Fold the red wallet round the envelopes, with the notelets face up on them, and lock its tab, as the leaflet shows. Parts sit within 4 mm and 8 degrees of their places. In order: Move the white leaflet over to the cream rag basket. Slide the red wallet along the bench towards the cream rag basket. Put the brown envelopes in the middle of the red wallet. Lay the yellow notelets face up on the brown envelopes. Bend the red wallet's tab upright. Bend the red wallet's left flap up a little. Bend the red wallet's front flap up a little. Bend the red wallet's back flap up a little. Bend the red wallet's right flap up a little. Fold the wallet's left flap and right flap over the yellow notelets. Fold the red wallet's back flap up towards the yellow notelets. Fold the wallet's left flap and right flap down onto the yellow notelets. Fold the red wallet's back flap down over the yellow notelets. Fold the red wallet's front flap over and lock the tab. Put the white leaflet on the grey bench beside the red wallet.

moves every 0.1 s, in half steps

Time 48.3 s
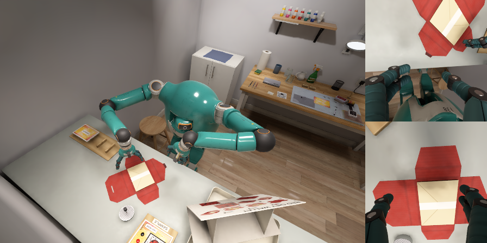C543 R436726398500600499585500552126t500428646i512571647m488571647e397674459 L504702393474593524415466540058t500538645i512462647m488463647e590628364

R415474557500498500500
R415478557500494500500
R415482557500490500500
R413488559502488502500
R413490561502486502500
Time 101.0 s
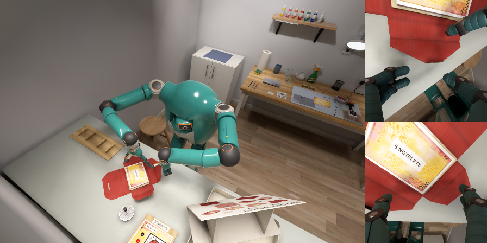C543 R448731405504599515407498538126t500426646i512571648m488574647e399673455 L489730396494594535457466584059t500539637i512463638m488463638e559646357

hold
R500500500t500499500
hold
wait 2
L502502502
hold
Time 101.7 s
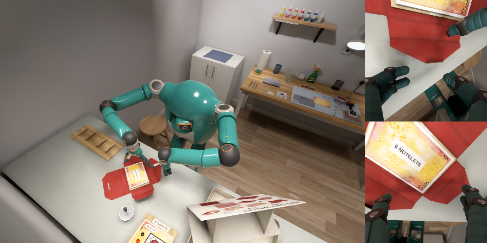C543 R448731405504599515407498538126t500425646i512574647m488574647e399672455 L489730396494594535457466584059t500539637i512463638m488463638e558646357

R500502500
hold
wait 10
R487498493496512500500t500509500i500491500m500492500 L494498496498500502500t500508508i500492508m500492509
R469494483492528501500t500512500i500488500m500488500 L485494489494500503500t500513508i500484508m500484509
R444490469486552503500 L469488481489498507500t500513507
